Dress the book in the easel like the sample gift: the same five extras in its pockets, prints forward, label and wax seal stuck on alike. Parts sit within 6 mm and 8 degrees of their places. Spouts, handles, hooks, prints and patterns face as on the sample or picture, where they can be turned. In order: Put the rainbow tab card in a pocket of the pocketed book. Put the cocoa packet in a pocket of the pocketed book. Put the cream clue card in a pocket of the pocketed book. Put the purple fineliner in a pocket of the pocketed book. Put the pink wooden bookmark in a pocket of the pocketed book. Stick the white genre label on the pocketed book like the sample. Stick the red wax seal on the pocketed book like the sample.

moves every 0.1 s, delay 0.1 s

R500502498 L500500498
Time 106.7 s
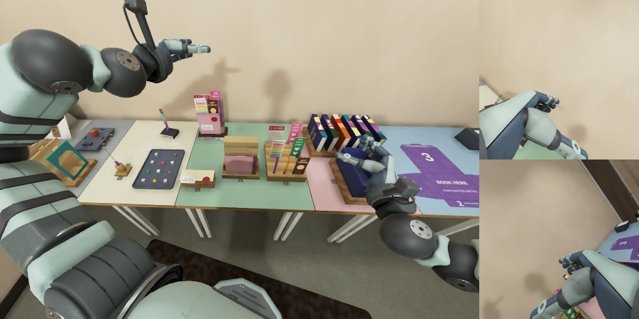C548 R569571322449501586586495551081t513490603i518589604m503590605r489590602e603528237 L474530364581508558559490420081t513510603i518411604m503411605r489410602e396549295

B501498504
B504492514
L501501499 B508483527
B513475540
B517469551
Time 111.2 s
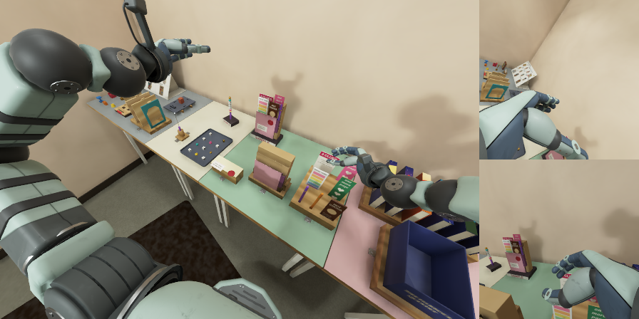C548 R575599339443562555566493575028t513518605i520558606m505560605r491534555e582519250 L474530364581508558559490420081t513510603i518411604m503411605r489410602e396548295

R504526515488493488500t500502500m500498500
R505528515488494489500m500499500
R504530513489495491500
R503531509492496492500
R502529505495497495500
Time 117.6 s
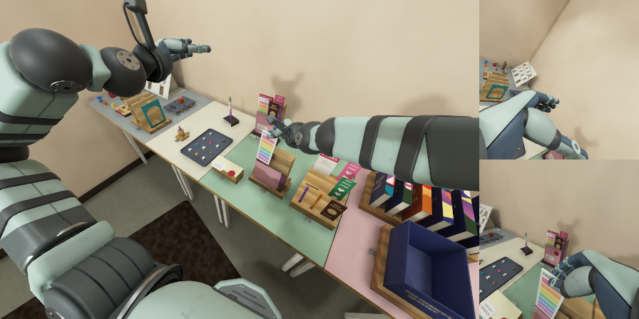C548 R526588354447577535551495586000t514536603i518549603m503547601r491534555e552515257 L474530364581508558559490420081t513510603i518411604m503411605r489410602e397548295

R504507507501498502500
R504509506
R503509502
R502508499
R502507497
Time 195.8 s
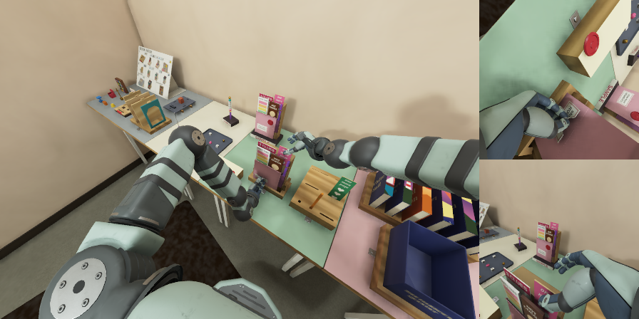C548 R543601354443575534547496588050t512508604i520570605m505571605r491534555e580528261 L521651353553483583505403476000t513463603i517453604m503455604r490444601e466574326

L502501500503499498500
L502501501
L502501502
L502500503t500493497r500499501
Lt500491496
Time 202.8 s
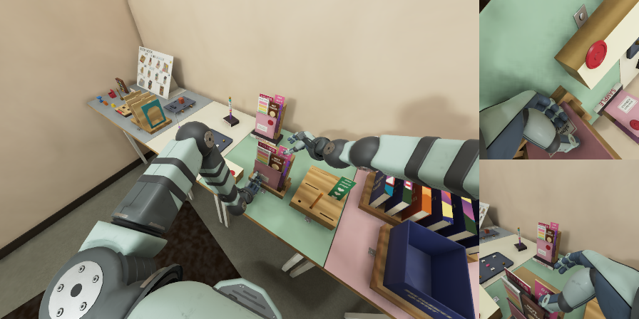C548 R544601355443575534547496588050t512508604i520570605m505571605r491534555e580528262 L518653359551481584492402482023t512492605i517456601m504457601r490452597e472569326

L514502494i500496502
L515502493
L515502493
L515501494
L512497496m500496502r500498501
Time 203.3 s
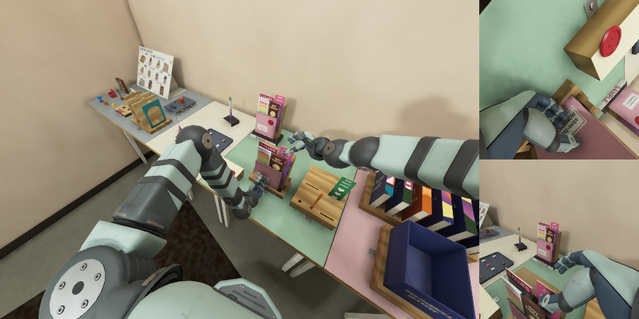C548 R544601355443575534547496588050t512508604i520570605m505571605r491534555e581528262 L523654355551482584493402483024t512493605i517455602m503457601r491454597e471573326

L509493499
L506490501i499496502m500496502
L504487502m500496502
L501487505i499496501m500496502
L498490508i500497501m500496502
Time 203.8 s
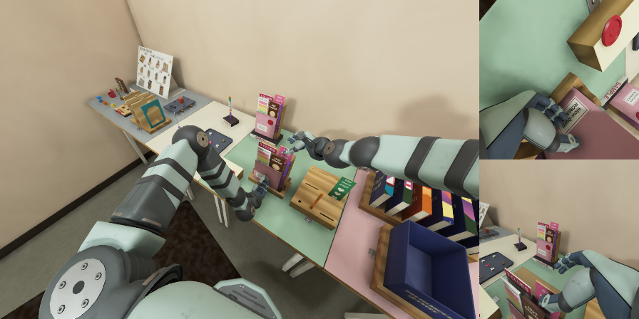C548 R543601354443575534547496588050t512508604i520570605m505571605r491534555e580528262 L525650352552482584493402483026t512492605i517454602m503454602r491452598e467572327

L495494510i501497501m499496502
L492497512i501496501
L491499513m499496502
L490500513
L490499513i501496502m500496502
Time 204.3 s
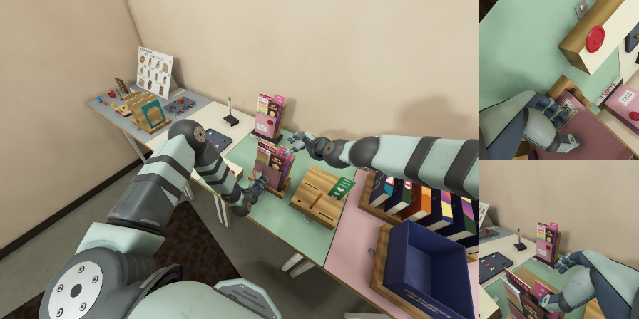C548 R543601355443575534547496588050t512508604i520570605m505571605r491534555e580528262 L521648356552482584493402483026t512493605i517453602m503454601r491452598e467568327

L491499512
L495499509
Lm500496502
hold
Li500496502
Lm500496502
L500499503i499496502
L499499501
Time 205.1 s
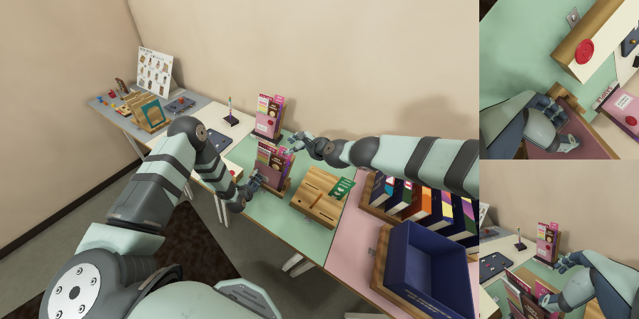C548 R543601355443575534547496588050t512508604i520570605m505571605r491534555e580528262 L518648358552482584493402483026t512493605i517454602m503454601r491452598e468566326

L499500499m500496502
L499500497i501496501m500496502
L497500495499500500500m499496502
L496499493498500501500i501497501
L494498491494499502500m500500501e478496503
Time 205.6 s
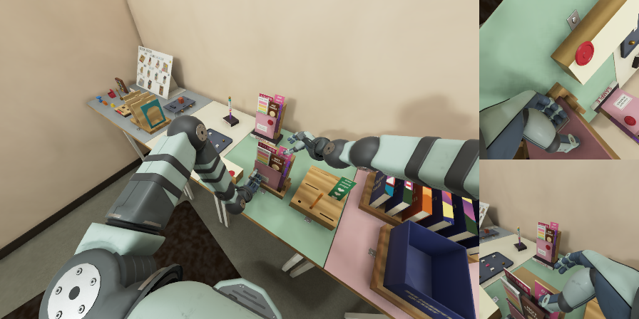C548 R543601354443575534547496588050t512508604i520570605m505571605r491534555e580528261 L517648357551482584493402483030t512493605i517450603m503449603r491452598e468565325

L493497491490498503500i500501500
L490495491486497504500i500502500
L488492491484497505500t500499500m500500501
L487489493484497505500i500502500
L487489494484497506500
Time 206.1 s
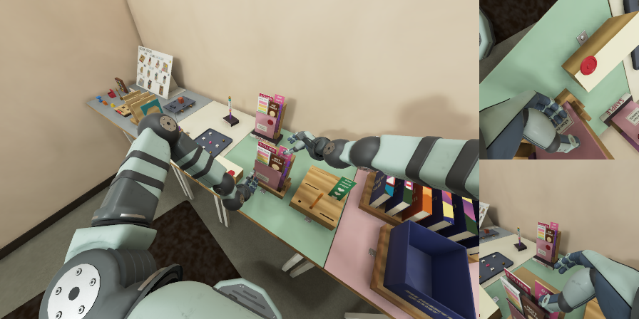C548 R543601354443575534547496588050t512508604i520570605m505571605r491534555e580528261 L512646352549503587499400504030t512493605i518450604m503449605r491452598e449564327

L489490495485497506500
L490491496486497505500
L492493496489497504500
L494496497494498503500
L497498498497499502500
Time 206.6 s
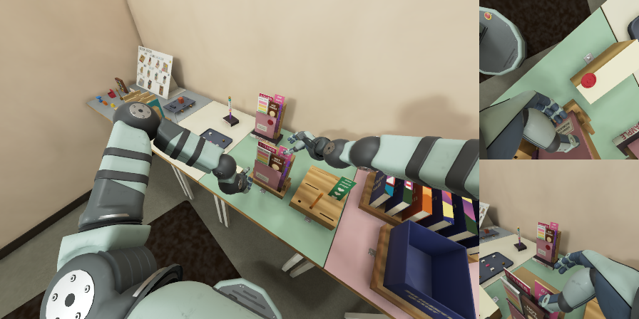C548 R543601354443575534547496588050t512508604i520570605m505571605r491534555e580528261 L506641350542530585507405530029t512492605i518451604m503449605r491452598e442556325

Le497501500
hold
hold
hold
L501501499
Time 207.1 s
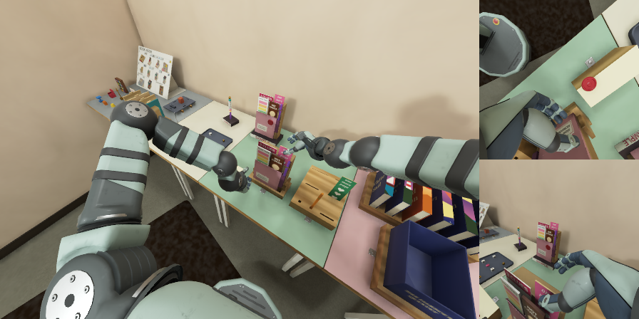C548 R543601354443575534547496588050t512508604i520570605m505571605r491534555e580528261 L505641350541533585508406533029t512492605i518451604m503449605r491452598e442556325

Lt500501500i500498501
Lt500504500i499488503m501506495r500503498
Lt501510500i498474503m501515479r500512487
Lt501512500i497469501m502513467r501515473
Lt501513499i496473497m501506469r500511466
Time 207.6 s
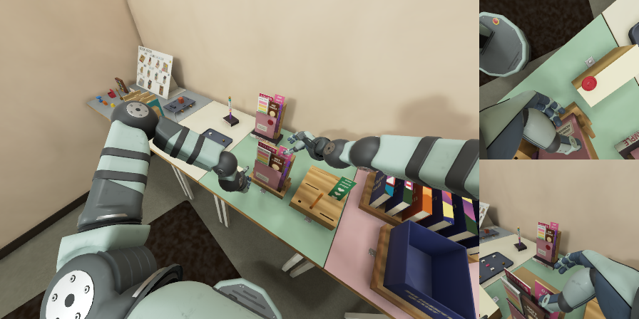C548 R543601354443575534547496588050t512508604i520570605m505571605r491534555e580528261 L505641350541533585508406533039t512498605i516432607m504461591r491461589e442556325

Lt500510498m501501481r501502474
Lm500501492r501499488
Lm500500495r500500495
Lr500500497
hold
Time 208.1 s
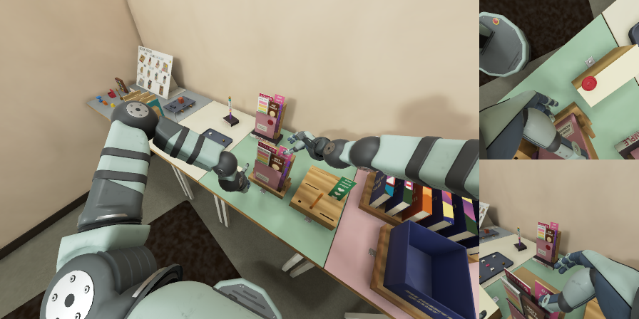C548 R543601354443575534547496588050t512508604i520570605m505571605r491534555e580528261 L505641350541533585508406533059t513510603i513413605m505464564r492467557e442556325

Li500498499
Lt500496501i500501500
L499500500498500500500t500491501i500504501
L497499501495499501500t500489496i500506497
L495497502491498503500t500488491i500507493
L493495503487498504500t500489488i500508489
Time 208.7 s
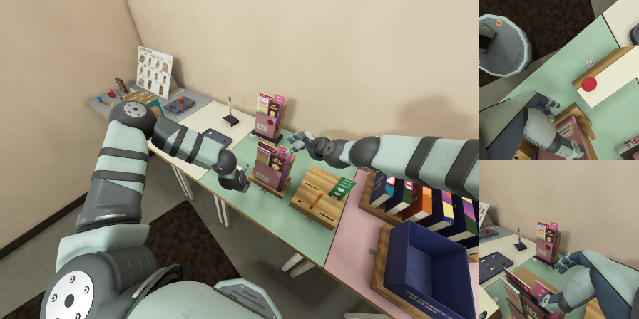C548 R543601354443575534547496588050t512508604i520570605m505571605r491534555e580528261 L505640350540536584509407536048t513502604i513419606m505464563r492467556e441555324

L492494504485497505500t500492491i500507488
L492495505484497506500t500496495i500503494
L492495506483497506500t500497497i500503496
L492495505483497506500t500499500i500501500
L492495505483496506500t500502500i500500499
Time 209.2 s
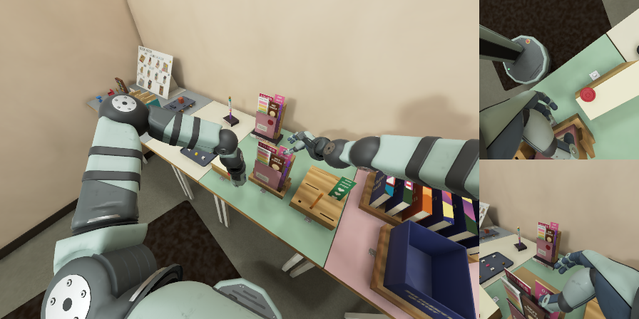C548 R543601354443575534547496588050t512508604i520570605m505571605r491534555e580528261 L500638353531562572514422561030t513490591i513430593m505464563r492467556e440551323

L491495505483496505500t500499500
L491495505483497505500t500496499i500502499m500500499
L491497506483497506500t500493498i500505499m500500497r500500498
L492499506483497506500t500501500i500501500m501500500r500499500
L493500506483497506500t500503500m500500501
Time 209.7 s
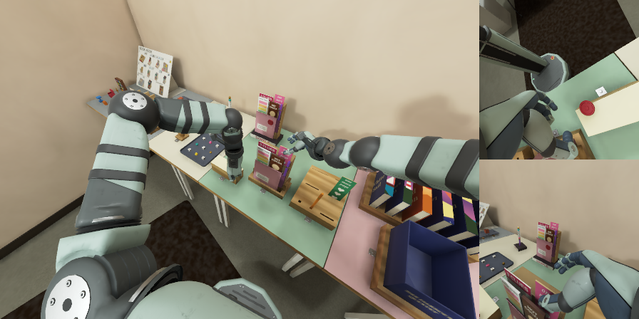C548 R543601354443575534547496588050t512508604i520570605m505571605r491534555e580528261 L495636356519585549517448584026t513486590i513433591m505464561r492467555e447549323

L493503505483496506500i500499500r500500501
L493506505483496506500t500501500
L493512506483496505500
L496516508484496504500
L499518507486497504500
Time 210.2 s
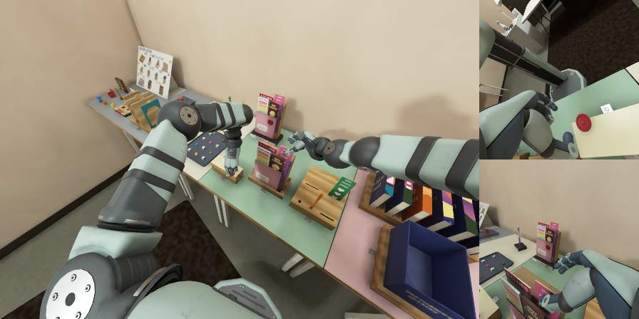C548 R543601354443575534547496588050t512508604i520570605m505571605r491534555e580528261 L490640359506598519514480597028t513489591i513433591m505464562r492466556e469557324

L499518505488498504500
L497517502492499503500
L496516500496500502500
L497512499
hold
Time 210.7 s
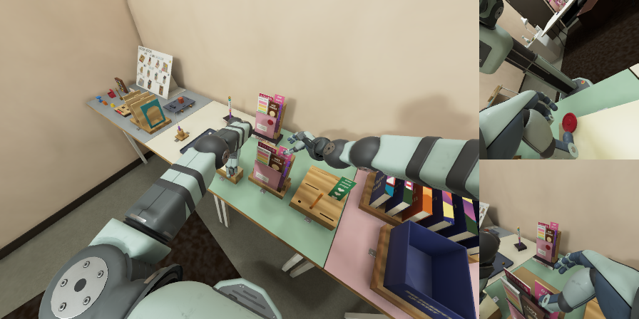C549 R543601354443575534547496588050t512508604i520570605m505571605r491534555e580528261 L489649361500600500512500599028t513489591i513433591m505464562r492466556e481578322

L500501498
hold
hold
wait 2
L499500497
hold
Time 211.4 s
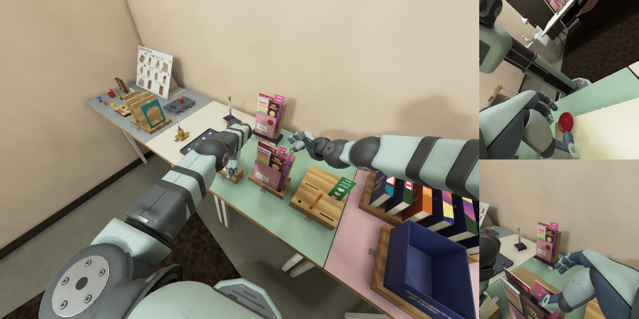C548 R543601354443575534547496588050t512508604i520570605m505571605r491534555e580528261 L489651362500600500511500599028t513489591i513433591m505464562r492466556e481579322

hold
L499501498
L500505498t500496500i500504500
L501509498t501495500i501505500
L501508498i501505500
L500505497t501497500i501505500
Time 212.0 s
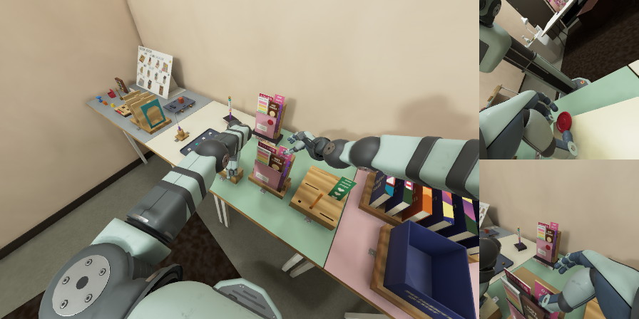C548 R543601354443575534547496588050t512508604i520570605m505571605r491534555e580528261 L489653361500600500511500599024t513486591i513436591m505464562r492466556e480581322

Lt500498500i500505500
Li500505500
Lt500498500i500499500
Lt500501500i500501500
Lt500498499i501504498m500500499r500500499
Lt500496499i501507498m500500497r500500497
Lt500495499
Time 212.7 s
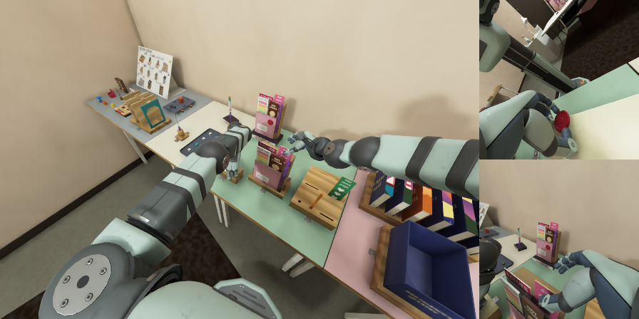C548 R543601354443575534547496588050t512508604i520570605m505571605r491534555e580528261 L489654361500600500511500599019t514483590i514441591m505463562r492466555e480582322

Lt500494499i501507498m500500497r500500498
Lm500500497r500500498
Lr500500498
L499501498i501508498m500500497r500500498
hold
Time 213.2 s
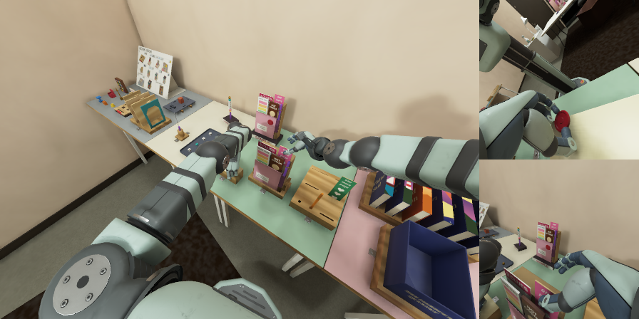C548 R543601354443575534547496588050t512508604i520570605m505571605r491534555e580528261 L489654361500600500511500599017t514482591i514441591m505463557r492466551e480582322

Lm500500498r500500498
Lm500500498
L499501498
L499498498m500499498r500499498
L499494498
L500491497502499498500
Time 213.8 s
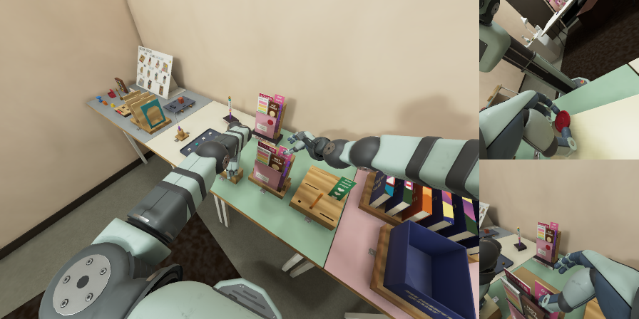C548 R543601354443575534547496588050t512508604i520570605m505571605r491534555e580528261 L489653361500600500511500599017t514482591i514442592m505463553r492466549e480581322

L501489494505499496500
L501487492508499494500r500499499e488465505
L500488489510499493500e473464508
L501490486510500492500e456469509
L504490487511501492500e445476508
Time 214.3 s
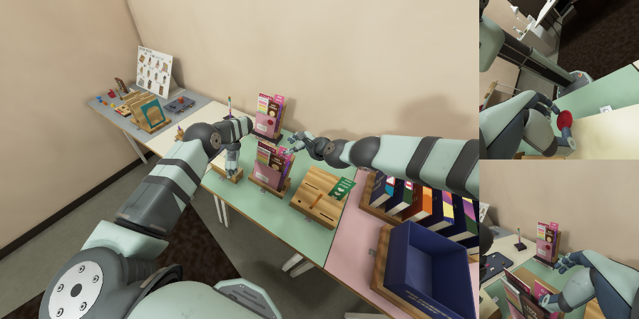C548 R543601354443575534547496588050t512508604i520570605m505571605r491534555e580528261 L490647359508599511509488599017t514482591i514442592m505462553r492464547e473567324

L509490489513501491500
L513491488514501490500
L516494487514500490500
L518496487514500490500
L518498487514500489500
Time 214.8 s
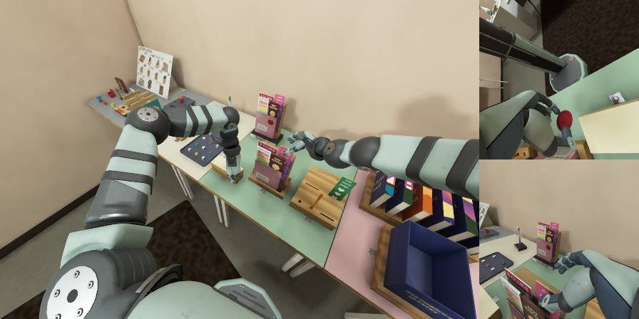C548 R543601354443575534547496588050t512508604i520570605m505571605r491534555e580528261 L496642354525591534506463593017t514482591i514442592m505462553r492464547e444560326

L518499487514500489500
L518499487514500489500
L518498487514500489500
L518499487514500490500
L518499488515500490500
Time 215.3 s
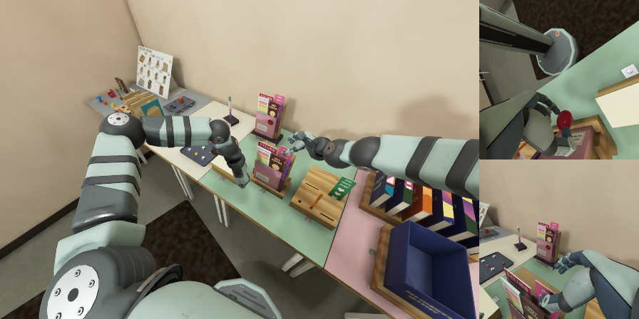C548 R543601354443575534547496588050t512508604i520570605m505571605r491534555e580528261 L506640349542571557496439579017t514482591i514442592m505462553r492464547e431563324

L518499489515501489500
L518499489514501489500
L518500490514500490500
L518501493515500490500
L519501496515500489500
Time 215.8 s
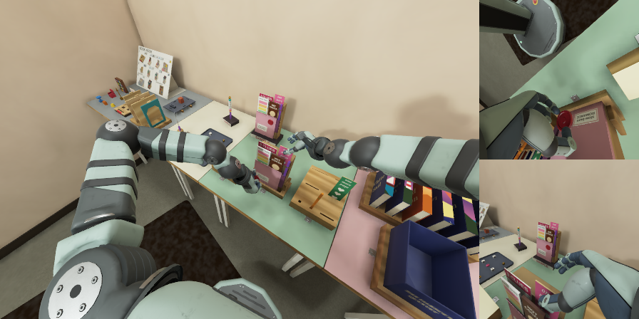C548 R543601354443575534547496588050t512508604i520570605m505571605r491534555e580528261 L518638343554541573481421558017t514482591i514442592m505462553r492464547e428569324

L519501499514500489500
L519502501514500490500
L518502503514500490500
L516502505513500491500
L512502504510500493500
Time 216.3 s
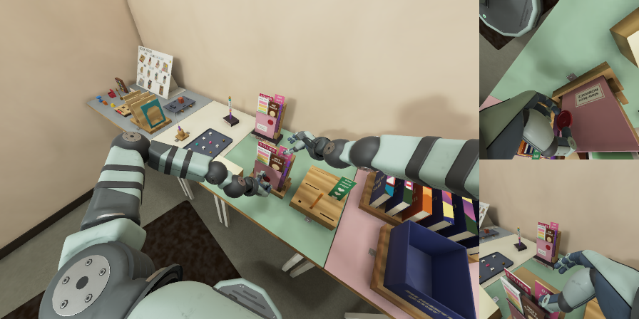C548 R543601354443575534547496588050t512508604i520570605m505571605r491534555e580528261 L527637344559512580466414538017t514482591i514442592m505462553r492464547e430578324

L508501502506500495500
L503501500503500498500
L501501499
hold
hold
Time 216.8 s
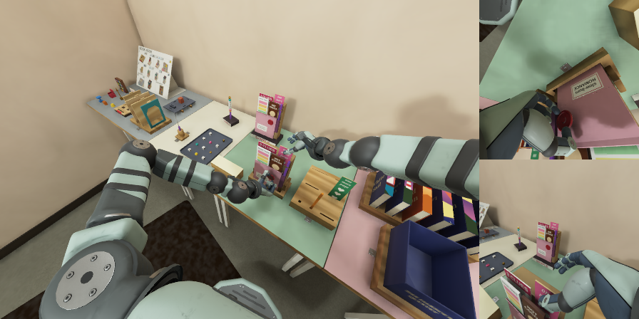C548 R543601354443575534547496588050t512508604i520570605m505571605r491534555e580528261 L531637346559500581460413529017t514482591i514442592m505462553r492464547e431583324

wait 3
L501501499
hold
hold
L503501501
L506502503
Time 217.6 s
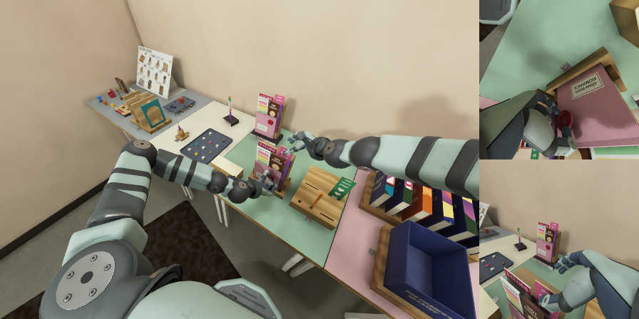C548 R543601354443575534547496588050t512508604i520570605m505571605r491534555e580528261 L531638346559500581460413530017t514482591i514442592m505462553r492464547e432583324

L506502504
L505502504
L503501503
L502500502
L503500502
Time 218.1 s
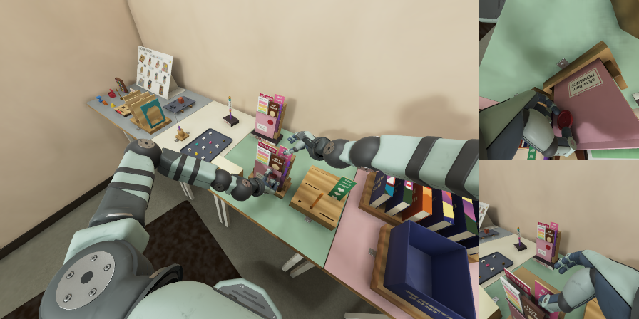C548 R543601354443575534547496588050t512508604i520570605m505571605r491534555e580528261 L534638348559500581460413530017t514482591i514442592m505462553r492464547e434583325

L503500503
L503500503
hold
L503500503
hold
Lt500496498i501505498
L502500502t500499500i500502500
L502500501t500501500i500500501
L501501500i500499500
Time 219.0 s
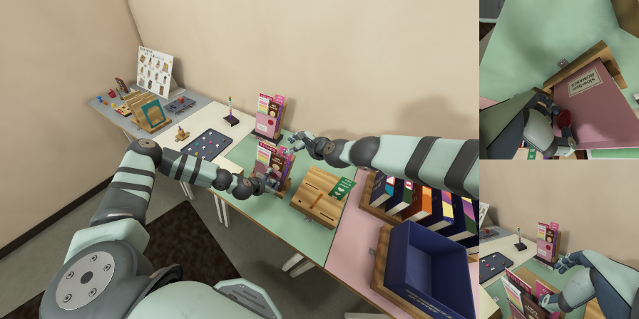C548 R544601355443575534547496588050t512508604i520570605m505571605r491534555e580528262 L535638349559500581460413530017t514482591i514442591m505462553r492464547e435583326

Lt500502500
L500500499i500498500
L500500499t499504500i499496500
Lt498506500i499493500m500501503r500501503
Lt499504500m500500505r500502505
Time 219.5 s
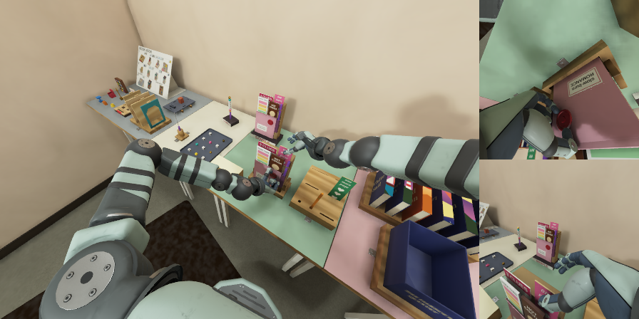C548 R543601354443575534547496588050t512508604i520570605m505571605r491534555e580528261 L534638349559500581460413529023t513486591i514438591m505462553r492464547e434583325

Lm500500505r500502505
Lm500500505r500501505
L497501494t500502500i499497500m500500504r500500504
L491501486t500506504i500493504m500501504
R500495498 L483500481t500507506i500492507
